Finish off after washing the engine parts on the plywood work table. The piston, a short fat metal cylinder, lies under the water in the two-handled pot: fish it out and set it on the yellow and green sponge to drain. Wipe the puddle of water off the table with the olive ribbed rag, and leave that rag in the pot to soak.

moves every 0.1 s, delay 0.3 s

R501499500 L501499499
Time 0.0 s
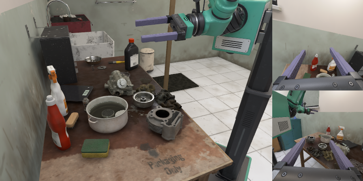C529 R573560530452507413413505548080e659587546 L502532385402507483482470594080e558479448

hold
L501499498
R501500499 L500498495499499500500e495504503
L499496492498498500500e491507506
L498494489497497500500e488510508
L497492487496496500500e485512508
L496490486496496500500e483516510
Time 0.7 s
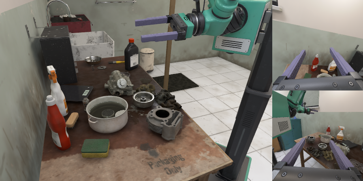C529 R573560530452507413413505549080e658587546 L502531384402507482481471594080e557480449

L495487485495497501500e481519510
L493485485493497501500e479524511
L490483487492497501500e478527512
L487481490492498501500e477531512
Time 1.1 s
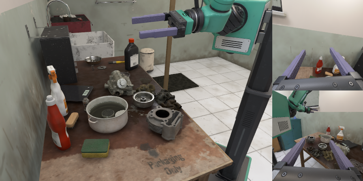C529 R573560530452507413413505549080e659587546 L500528379403506477476476594080e551485452

L484479494491500501500e478536511
L481479499490502500500e479541510
L477480506489504500500e481545508
L472483513489506500500e483549506
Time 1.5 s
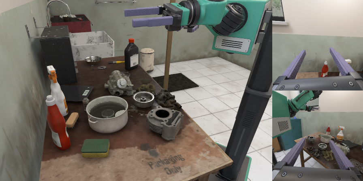C529 R573560530452507413413505549080e659587546 L495520374403503474474487596080e541496457

L469488520489508498500e487550504
L466494527490510496500e490553500
L464503533490513495500e493554498
L463513539491514493500e499555495
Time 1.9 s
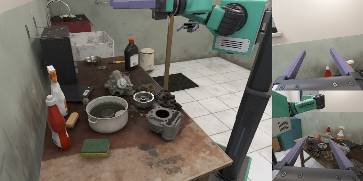C529 R573560530452507413413505549080e659587546 L483513377402501481481503598080e533515460

L464524543493515490500e503556492
L467536545494516487500e506553487
L472547545495516485500e510551484
L478556543497514483500e514548482
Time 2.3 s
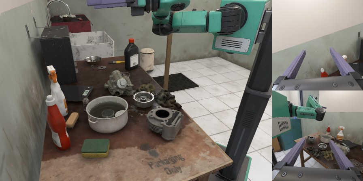C529 R573560530452507413413505549080e659587546 L467516392400510499501517599080e530538459

L484563538498512481500e517544479
L491569531498510479500e519540477
L499571523498507478500e520535475
L505571516498504479500e521531475
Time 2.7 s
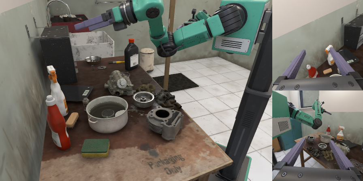C529 R573560530452507413413505549080e659587546 L455537411408534519526519595080e534560453

L509569510498502479500e522526475
L513566504498500480500e521521476
L517561499498499482500e520517477
L519555497498498483500e519514479
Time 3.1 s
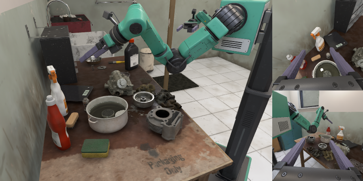C529 R573560530452507413413505549080e659587546 L454568421425561525539511591080e543575443

L519549495497498485500e516510481
L518542494497498487500e514508483
L517534494498498489500e512506486
L515526495499498491500e510504489
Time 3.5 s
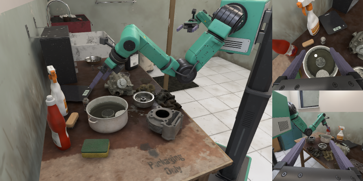C529 R573560530452507413413505548080e659587546 L461594421444580521539503592080e552583433

L512518496499498494500e507502492
L508511497499499496500e504501495
hold
hold
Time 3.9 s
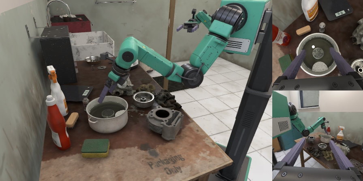C529 R573560530452507413413505548080e659587546 L467608418456588517537500593080e558586427

hold
L501499500
hold
L502499499
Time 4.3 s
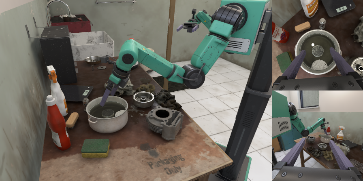C529 R573560530452507413413505549080e659587546 L469610418458589517536500593080e559587425

L502498499
hold
hold
L501507500500500500493
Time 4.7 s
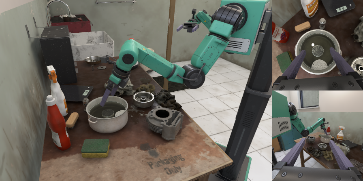C529 R573560530452507413413505549080e659587546 L469610418458589517536500593080e559587425

L500515500
L500523499
L500528499500499501500
L500530499
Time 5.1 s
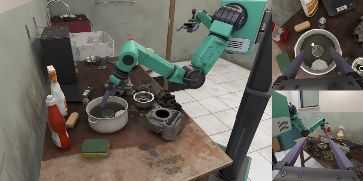C529 R573560530452507413413505549080e659587546 L469612418458589517537500593074e559587426

L499528499
L499523500
L499518501499500500500
L498514501
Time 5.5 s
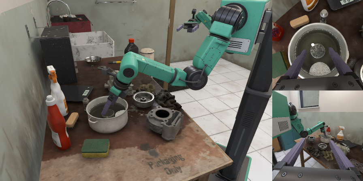C529 R573560530452507413413505549080e659587546 L468624417458589517536500593073e562589427

L498513501e500500498
L497511501e500500497
L498509501
L499505500
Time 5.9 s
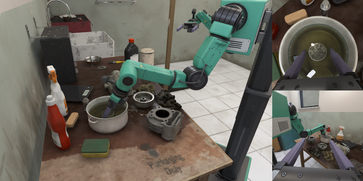C529 R573560530452507413413505549080e659587546 L467632418458589516536500593073e563589427

hold
L501499500
L501499500500500500460
L501499500500500500460
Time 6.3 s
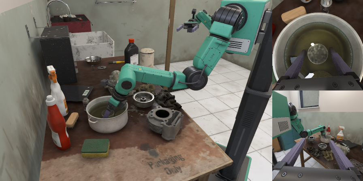C529 R573560530452507413413505549080e659587546 L466636418458589516536500593073e563589427

L501499500500500500460
L501499500500500501490
L501499500500500501490
L501499500500500500490
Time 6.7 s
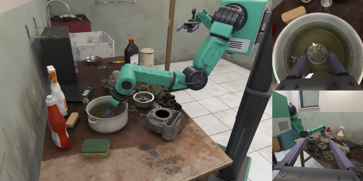C529 R573560530452507413413505549080e659587546 L466636418458589516536500593055e563589427

hold
hold
hold
hold
